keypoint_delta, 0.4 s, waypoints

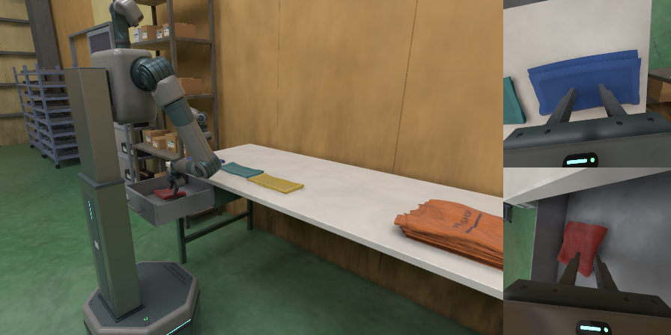R -480 661 1672, -32 78 53, 59 60 -53, 34. L -326 519 1956, 0 100 -1, -70 0 71, 58. Base. Camera 1356, 0 30 96, 100 1 0

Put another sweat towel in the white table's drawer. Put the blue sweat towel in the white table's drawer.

R523411460508520487520516473 L500500499 B500500500
